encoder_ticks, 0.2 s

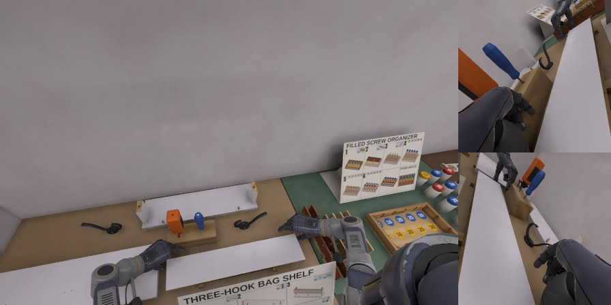R joints 75 21 -44 45 73 -84 -119, 380 -321 900, 18 31 -93, 48 80 36, 45, tips 13 4 124, 15 85 125, 6 43 75, -10 40 66, -21 39 60. L joints 75 -4 -47 68 58 -74 -111, 384 141 901, 18 -30 -94, -46 81 -35, 46, tips 13 -4 124, 15 -85 125, 6 -44 74, -10 -40 66, -21 -39 60. Torso joints 842. Base. Camera 111 -17 1705, 69 -14 -71, -20 -98 0
2904,2291,1550,2564,2883,1096,694,45,13,4,124,15,85,125,6,43,75,-10,40,66,-21,39,60,2904,1998,1510,2819,2704,1203,791,46,13,-4,124,15,-85,125,6,-44,74,-10,-40,66,-21,-39,60,842,0,0,2048

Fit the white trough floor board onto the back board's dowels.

2907,2287,1549,2570,2882,1091,697,30,16,11,125,15,85,125,6,43,74,-10,40,66,-21,39,60,2904,1994,1512,2823,2704,1199,793,31,17,-12,124,15,-86,125,6,-44,74,-10,-40,66,-21,-39,60,842,0,0,2048
